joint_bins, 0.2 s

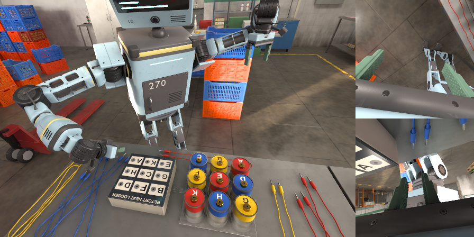R joints 70 81 -84 112 124 -80 67, 239 -328 124, -50 57 -66, -75 -66 -1, 26. L joints 141 74 -91 116 -64 115 -132, 328 376 438, 1 -1 -100, 0 -100 1, 110. Torso joints 490. Base. Camera 904 -326 710, -74 35 -58, 45 89 -4

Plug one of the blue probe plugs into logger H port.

108 129 119 106 142 139 99 60 128 128 128 128 128 128 128 255 128 128 128 128
